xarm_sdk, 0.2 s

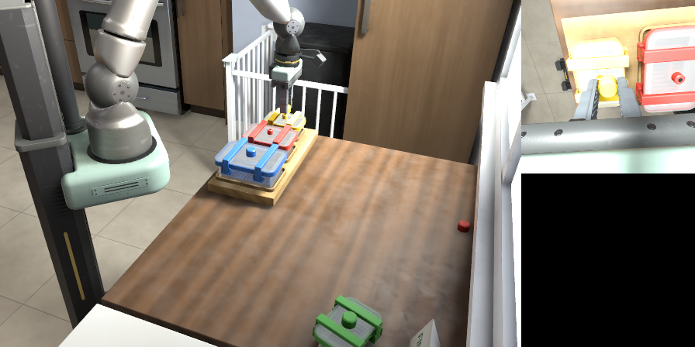R 480 6 115, 0 -1 -100, -69 -72 0, 23. Base. Camera -36 -1087 686, 31 78 -55, 93 -37 1
arm.set_servo_cartesian([479.9, 5.8, 115.0, 179.8, -0.3, -43.7])
arm.set_gripper_position(176)
base.move(0.0, 0.0, 0.0)

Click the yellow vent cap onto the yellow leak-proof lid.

arm.set_servo_cartesian([482.5, 18.6, 109.0, 180.0, -0.2, -43.7])
arm.set_gripper_position(0)
base.move(-0.2, -0.1, 0.0)
